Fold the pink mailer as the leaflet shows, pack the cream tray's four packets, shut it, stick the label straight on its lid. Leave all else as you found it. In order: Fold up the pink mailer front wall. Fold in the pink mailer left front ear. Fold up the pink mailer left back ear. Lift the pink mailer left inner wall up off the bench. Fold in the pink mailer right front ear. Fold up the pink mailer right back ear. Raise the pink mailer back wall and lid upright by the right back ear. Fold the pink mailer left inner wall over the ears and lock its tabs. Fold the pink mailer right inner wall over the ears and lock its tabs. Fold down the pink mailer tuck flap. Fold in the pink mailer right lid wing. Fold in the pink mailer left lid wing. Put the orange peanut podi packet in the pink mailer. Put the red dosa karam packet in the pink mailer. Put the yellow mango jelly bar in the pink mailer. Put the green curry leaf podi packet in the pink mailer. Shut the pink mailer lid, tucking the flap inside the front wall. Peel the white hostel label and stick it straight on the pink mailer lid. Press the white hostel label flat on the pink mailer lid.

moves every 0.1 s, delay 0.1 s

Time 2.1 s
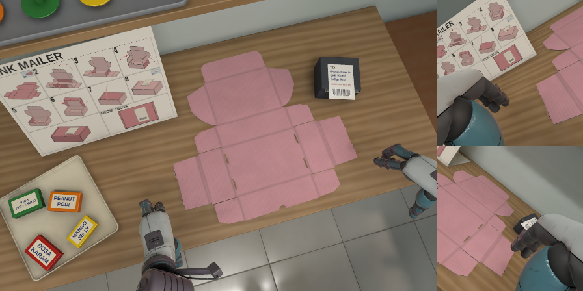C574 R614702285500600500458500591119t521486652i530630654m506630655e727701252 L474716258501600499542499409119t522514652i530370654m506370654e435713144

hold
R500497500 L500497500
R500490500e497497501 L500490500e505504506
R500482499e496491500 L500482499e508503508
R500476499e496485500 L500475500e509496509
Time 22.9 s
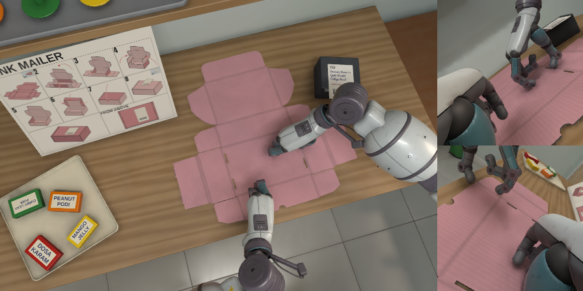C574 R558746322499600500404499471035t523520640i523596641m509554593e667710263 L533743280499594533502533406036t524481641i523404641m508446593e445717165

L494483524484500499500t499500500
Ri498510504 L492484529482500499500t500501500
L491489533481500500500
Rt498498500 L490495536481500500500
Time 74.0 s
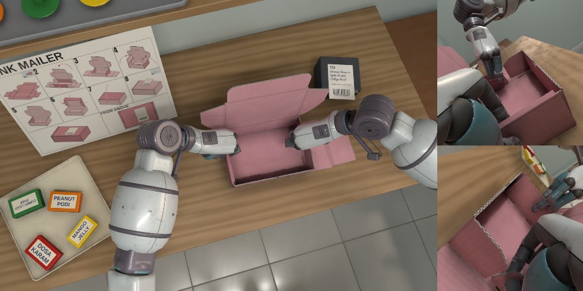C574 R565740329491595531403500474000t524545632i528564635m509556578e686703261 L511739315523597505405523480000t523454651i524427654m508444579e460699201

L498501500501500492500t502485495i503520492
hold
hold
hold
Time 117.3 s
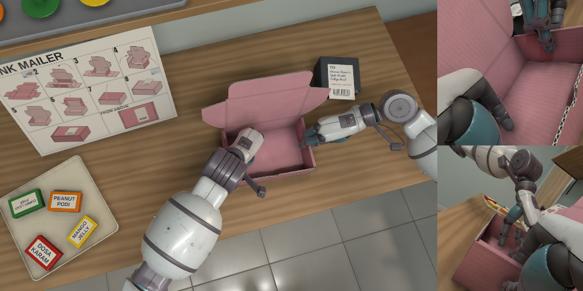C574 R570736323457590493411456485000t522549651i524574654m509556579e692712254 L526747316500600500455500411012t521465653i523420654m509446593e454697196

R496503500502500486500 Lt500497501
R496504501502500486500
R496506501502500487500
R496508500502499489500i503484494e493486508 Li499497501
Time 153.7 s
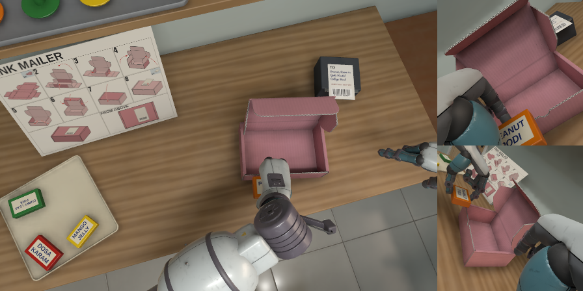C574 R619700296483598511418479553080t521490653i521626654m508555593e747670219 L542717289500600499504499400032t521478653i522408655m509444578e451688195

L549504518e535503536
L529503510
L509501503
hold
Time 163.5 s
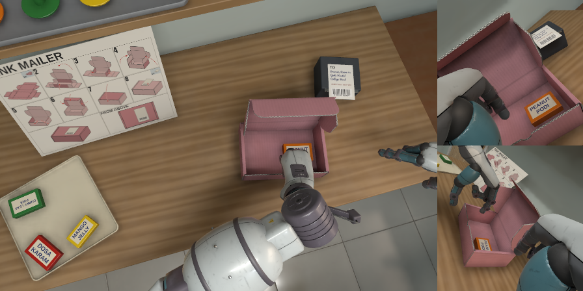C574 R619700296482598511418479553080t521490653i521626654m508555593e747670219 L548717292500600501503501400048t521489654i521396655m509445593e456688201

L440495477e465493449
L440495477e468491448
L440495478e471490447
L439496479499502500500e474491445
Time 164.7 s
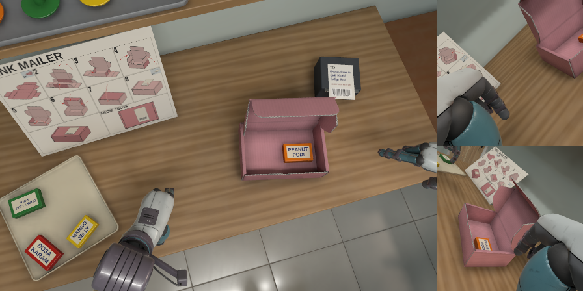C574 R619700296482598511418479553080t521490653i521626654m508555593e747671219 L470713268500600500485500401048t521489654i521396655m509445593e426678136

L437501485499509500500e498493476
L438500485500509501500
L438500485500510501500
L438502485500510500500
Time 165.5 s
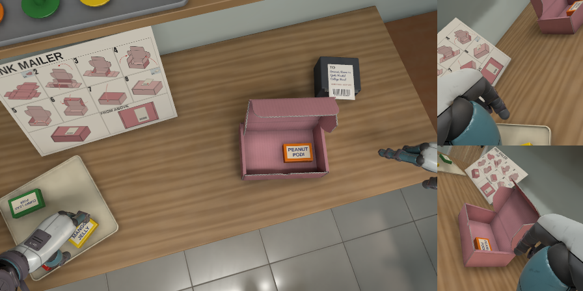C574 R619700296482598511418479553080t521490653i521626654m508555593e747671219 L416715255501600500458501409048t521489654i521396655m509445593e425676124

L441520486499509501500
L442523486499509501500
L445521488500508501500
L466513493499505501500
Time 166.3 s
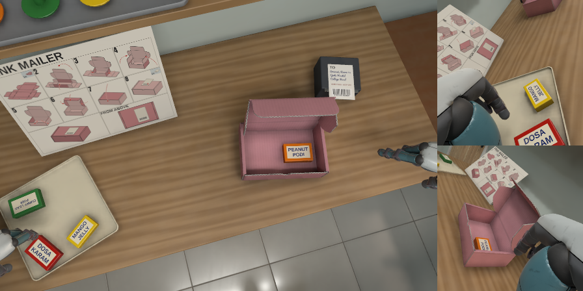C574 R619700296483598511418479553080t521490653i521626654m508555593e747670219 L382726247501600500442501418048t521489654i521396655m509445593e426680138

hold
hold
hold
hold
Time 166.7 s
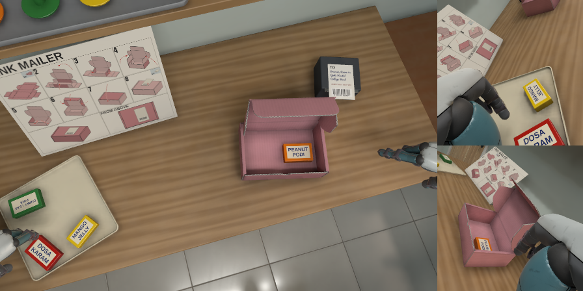C574 R619700296483598511418479553080t521490653i521626654m508555593e747670219 L382727247500600500442500418048t521489654i521396655m509445593e426680138

L500499500
L499499500
hold
hold
hold
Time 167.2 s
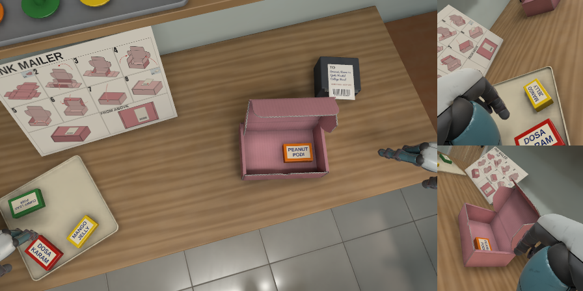C574 R619700296482598511418479553080t521490653i521626654m508555593e747670219 L382726247500600500442500418048t521489654i521396655m509445593e426680138

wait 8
L509520499500501500500
L517539498500503500500t500499500e500508486
L514543497t500496500i500503500
L506532498
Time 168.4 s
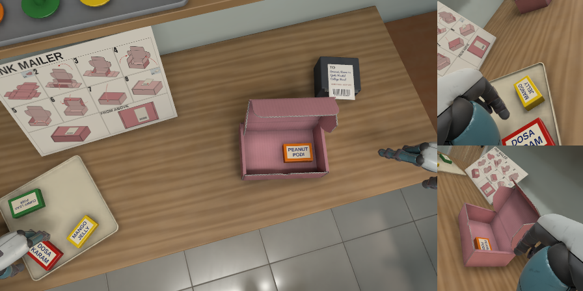C574 R619700296482598511418479553080t521490653i521626654m508555593e747670219 L386737247500600500440500420048t521488654i521396655m509445593e426682135

L502522499t500496500
L501513500t500496500i500504500
L500506500
Lt500496500i500504500
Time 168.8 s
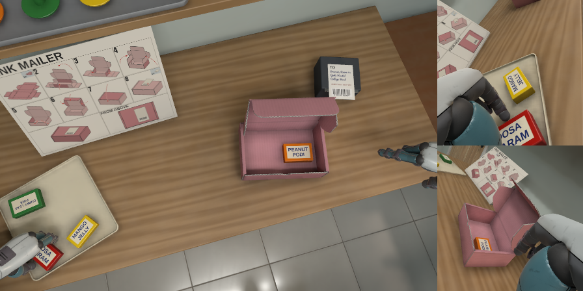C574 R619700296482598511418479553080t521490653i521626654m508555593e747671219 L387745246500600500440500420040t521483654i521400655m509445593e427685134

Lt500496500i500505500
Li500506500
Lt500496500i500506500
Lt500496500i501507500
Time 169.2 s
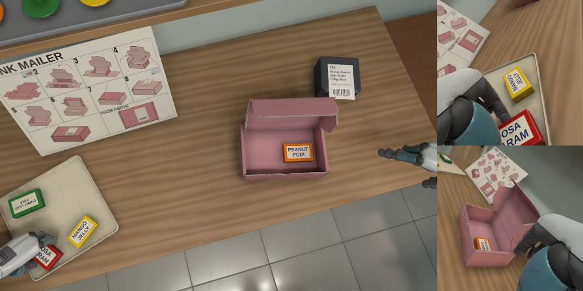C574 R619700296482598511418479553080t521490653i521626654m508555593e747671219 L387745246500600500440500420034t521480654i521406655m509445593e427685134

Lt500499499i500504499
Lt501495499i501507499m500500498
Lt501490498i501510498m500501496
Lt501488498i501510498
Lt501488499i502511498m500500496
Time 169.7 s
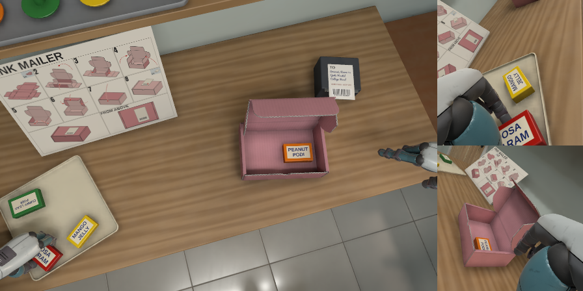C574 R619700296482598511418479553080t521490653i521626654m508555593e747671219 L387745246500600500440500420032t521479653i522408655m509446591e427685134

Lm500500496
Lm500500496
Lm500500496
L500497500
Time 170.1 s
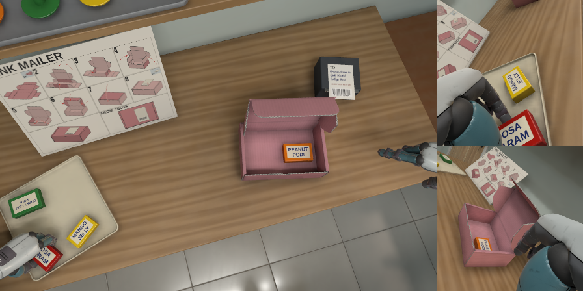C574 R619700296482598511418479553080t521490653i521626654m508555593e747671219 L387745246500600500440500420031t522478653i522409655m509446586e427685134

L500492500m500500496
L503478501
L509458502500499500500m500499497
L520447504500497500500
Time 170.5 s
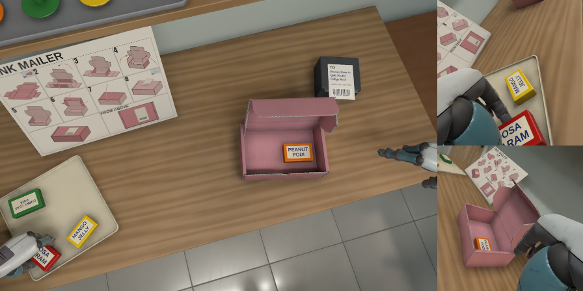C574 R619700296483598511418479553080t521490653i521626654m508555593e747671219 L387741247500600500440500420031t522478653i522409655m509446581e426684134

L535451508500494500500e497482483
L547463511500492500500
L555472514500491500500
L558479516500491499500
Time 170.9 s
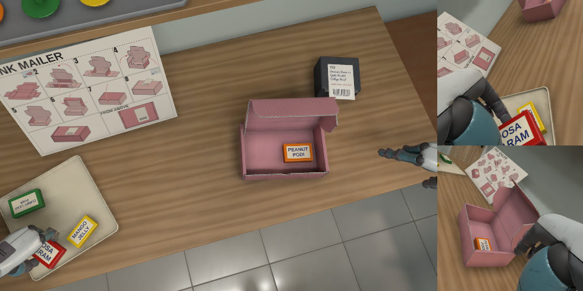C574 R619700296482598511418479553080t521490653i521626654m508555593e747670219 L401721250499600500447499415032t522478653i522409655m509445580e425677127

L560483516501490499500
L561487516501490499500e499494496
L562492515501490499500
L562495516501490499500
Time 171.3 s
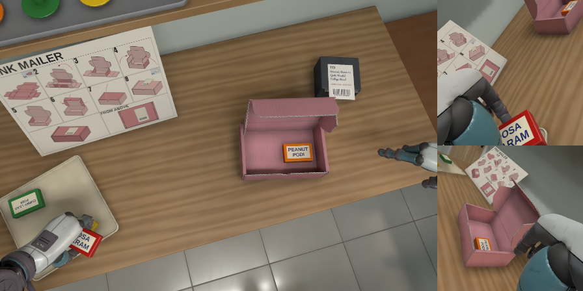C574 R619700296483598511418479553080t521490653i521626654m508555593e747671219 L426714256499600500460499408032t522478653i522409655m509445580e425675123

L562498516500490499500
L562500517500490499500
L562501516500490499500
L562500516501490499500e502503525
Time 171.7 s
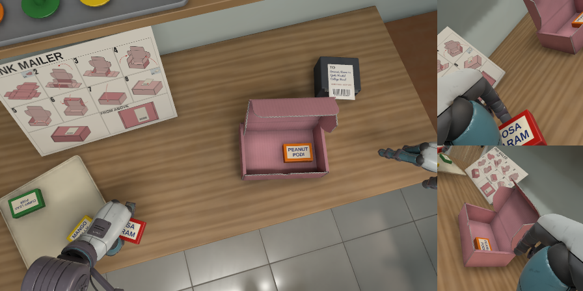C574 R619700296483598511418479553080t521490653i521626654m508555593e747671219 L452712263499600499474499403032t522478653i522409655m509445580e425676128

L562499516501490499500
L562499516501490500500
L562501516500490500500
L561501518500490500500
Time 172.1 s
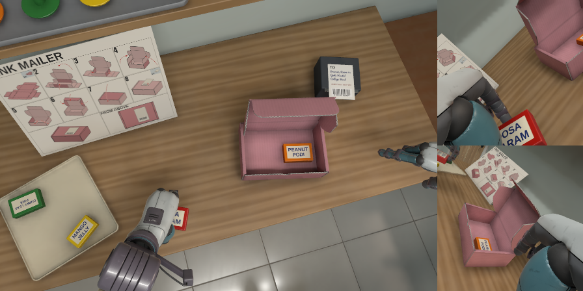C574 R619700296483598511418479553080t521490653i521626654m508555593e747670219 L479712269500600500489500401032t522478653i522409655m509445580e427679142

L561502521500492499500e514509552
L560503523500494499500e518508555
L558504526500496500500e522508557
L557507529500497500500e526511557
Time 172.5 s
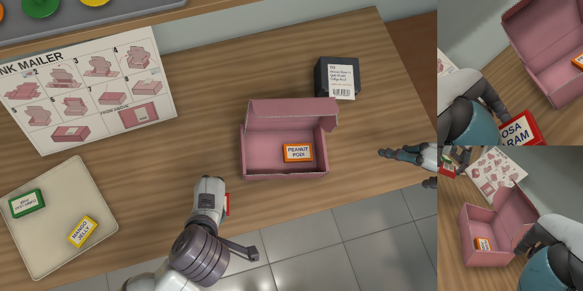C574 R619700296483598511418479553080t521490653i521626654m508555593e746670219 L505713278501600500501500400032t522478653i522409655m509445580e433683164

L555508531e530509556
L552508531e531507552
L547507528
L536505521
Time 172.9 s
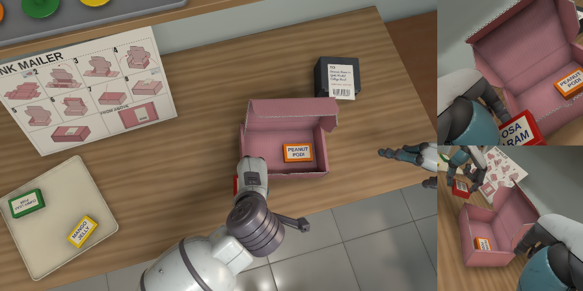C574 R619700296483598511418479553080t521490653i521626654m508555593e746670219 L528716290500600499504499400032t522478653i522409655m509445580e446687187

L518502510
hold
hold
hold
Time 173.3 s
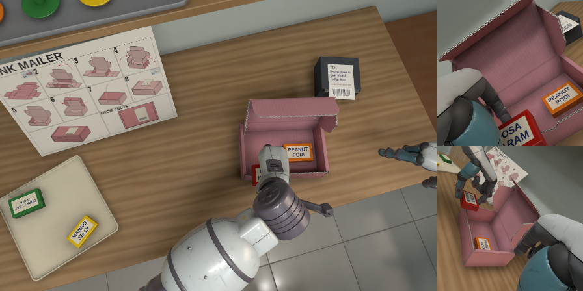C574 R619700296482598511418479553080t521490653i521626654m508555593e747670219 L538718296500600499504499400031t522478653i522409655m509445580e452688196

hold
hold
L500501500
L500501500
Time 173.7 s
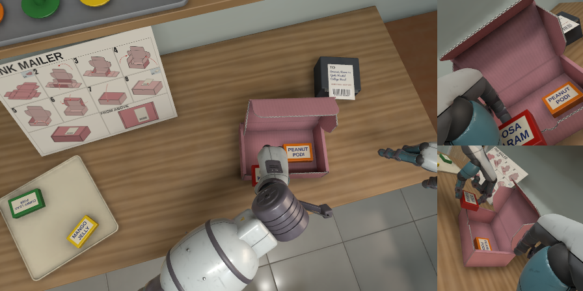C574 R619700296482598511418479553080t521490653i521626654m508555593e747670219 L538718296500600500504500400031t522478653i522409655m509445580e452688196

Lt502489498i500511498m500499499
hold
hold
hold
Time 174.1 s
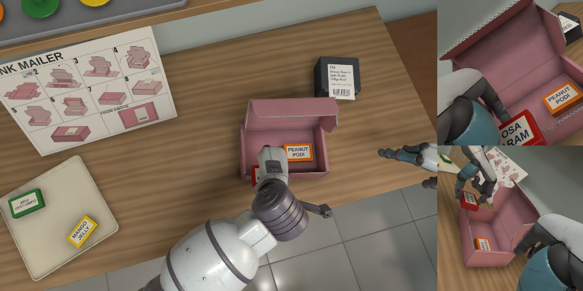C574 R619700296482598511418479553080t521490653i521626654m508555593e747670219 L538718296500600500504500400032t522478653i522409655m509444579e452689196

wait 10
Lt499489499i501511499
hold
hold
hold
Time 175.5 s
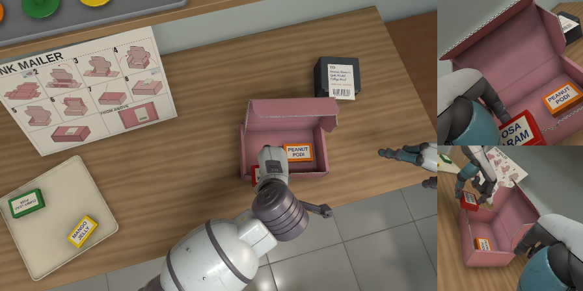C574 R619700296482598511418479553080t521490653i521626654m508555593e747670219 L538718296500600500504500400032t521478653i522409655m509444579e452689196

hold
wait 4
L502505519
L504511537
L505518544500499501500e521504523
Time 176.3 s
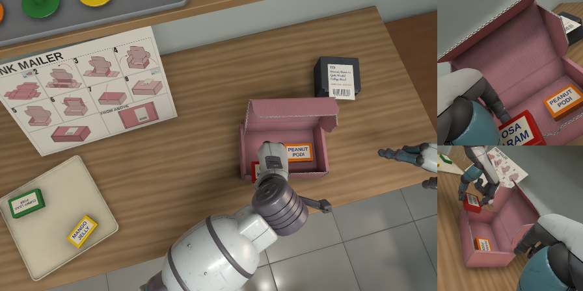C574 R619700295483598511418479553080t521490653i521626654m508555593e747670219 L538719301501600500504500400032t521478653i522409655m509444579e453689197

L504523541e519506519
L502531529e514512511
L501538516e509519503
L499536507e504517498
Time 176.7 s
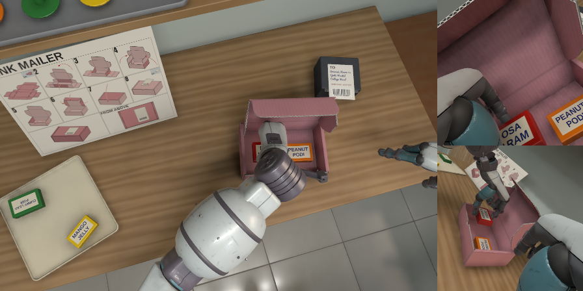C574 R619700296483598511418479553080t521490653i521626654m508555593e747670219 L540731315500600499504499400032t521478653i522409655m509444579e462692206

L499530503e502514496
L500523502e501511497
L501518502e501509498
L500512501e501506498
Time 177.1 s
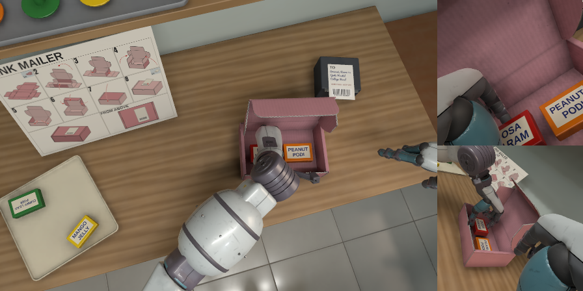C574 R619700296483598511418479553080t521490653i521626654m508555593e747670219 L540743317500600500504500400032t521478653i522409655m509444579e463698205

L500506500t501491499i501508499e500503498
L500503500t500497500i500503500
Lt500501500i500499500
hold
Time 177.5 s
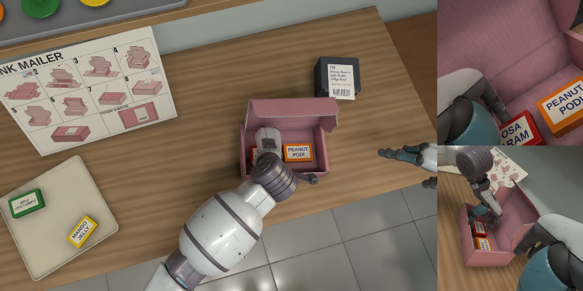C574 R619700296483598511418479553080t521490653i521626654m508555593e747670219 L540745317500600500504500400033t521479653i522408655m509444579e464700205

Lt500501500i500499500
Lt500501500
Lt500503500i500497500
Lt500507500i499492500m500501504
Lt500508500i500490499m500502508
Lm500502509
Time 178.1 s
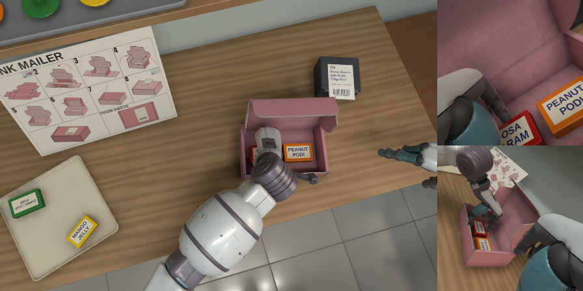C574 R619700296482598511418479553080t521490653i521626654m508555593e747670219 L540745317500600500504500400042t521485653i521401655m509445581e464700205

Lt500502500m500501509
Li500499500m500500506
hold
Lm500499502
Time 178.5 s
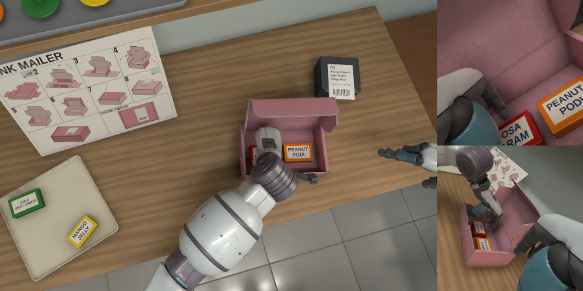C574 R619700296482598511418479553080t521490653i521626654m508555593e747670219 L540745317500600500504500400047t521488653i521396654m509446592e464700205

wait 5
L500498499
L500483498
L500466496t500498500i500502500
L500453489t501500500i500501500e492478500
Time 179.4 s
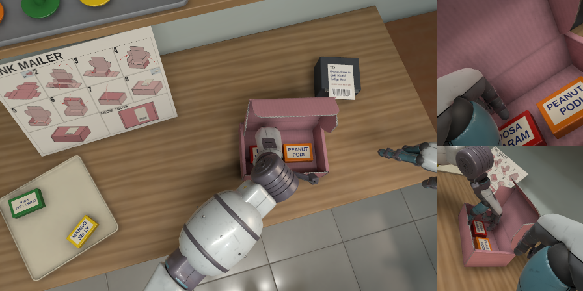C574 R619700296482598511418479553080t521490653i521626654m508555593e747670219 L540743317500600500504500400047t521488653i521396655m509445593e463699205

L499449479t500496500i500504500m500500499e487475496
L494456463t500499500i500501500m500501500e479481484
L488469450i500501500e473487473
L474479448t500496500i500505500m500500499e467489462
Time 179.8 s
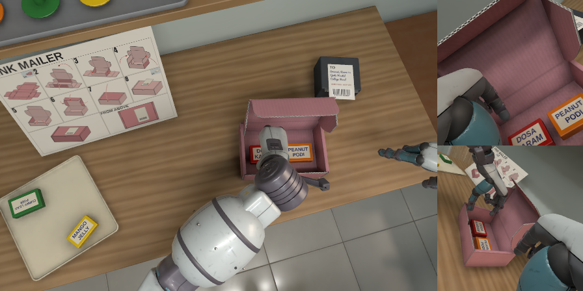C574 R619700296482598511418479553080t521490653i521626654m508555593e747670219 L539723308499600501504501400044t521486653i521399655m509445592e458690202

L461486452t500499500i500501500m500499500e464491453
L451490459t500498500i500502500e464492447
L446492463i500499500m500500501e467491445
L443493466499498499500e471491444
